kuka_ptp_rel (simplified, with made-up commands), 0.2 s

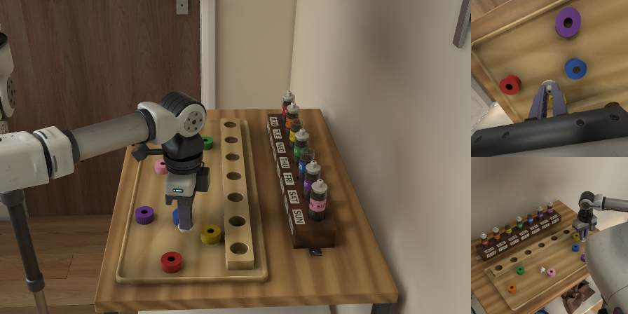R joints 65 97 -89 120 -83 88 -135, 660 -39 54, 0 0 -100, -15 99 -1, 10. Torso joints 601. Base. Camera 939 -804 696, -20 83 -53, 97 25 2

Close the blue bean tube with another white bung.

PTP_REL {A1 -7.01, A2 1.35, A3 1.17, A4 -5.81, A5 1.88, A6 1.31, A7 1.38}
GRIP(0.0)
